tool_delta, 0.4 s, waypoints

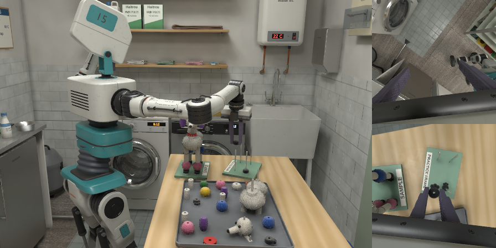R 233 459 1436, 7 98 16, 93 0 -38, 27. L -484 183 2041, 0 100 0, 68 0 -73, 128. Base. Camera 621, 0 25 97, 100 -1 0

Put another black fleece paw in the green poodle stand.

R486500575500500500490 L500500500 B500500500
